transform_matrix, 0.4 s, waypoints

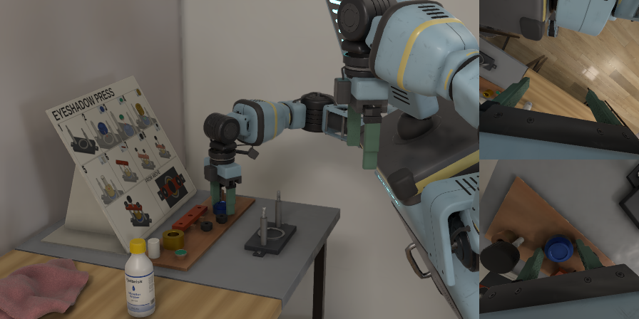R 496 -385 28, 0 1 -100, -50 86 0, 64. L 284 231 370, 0 0 -100, 0 100 0, 110. Base. Camera 519 1249 693, -4 -95 -31, -100 4 -1
right matrix: -0.864 -0.504 0.000 0.496 -0.504 0.864 0.005 -0.385 -0.003 0.005 -1.000 0.028; gripper: 0.064
left matrix: -1.000 -0.002 0.001 0.284 -0.002 1.000 0.000 0.231 -0.001 0.000 -1.000 0.370; gripper: 0.110
base: 0.000 0.000 0.000

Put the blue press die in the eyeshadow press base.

right matrix: -0.864 -0.504 0.000 0.495 -0.504 0.864 0.006 -0.384 -0.003 0.005 -1.000 0.030; gripper: 0.046
